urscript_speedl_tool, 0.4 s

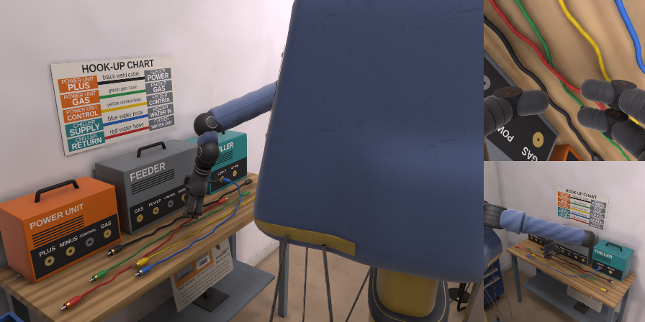R -208 622 1307, -34 92 21, 23 30 -93, 28, tips 0 -26 159, 15 25 160, -15 24 160. Base. Camera 719, 0 31 95, 100 1 0

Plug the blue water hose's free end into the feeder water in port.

speedl(in_tool([-0.156, 0.186, -0.016, -0.21, -0.07, -0.47]), a=5)
rq_move(208)
set_thumb([0.000, 0.000, 0.000])
set_index([0.000, 0.000, 0.000])
set_middle([0.000, 0.000, 0.000])
set_base([0.000, 0.000, 0.000])
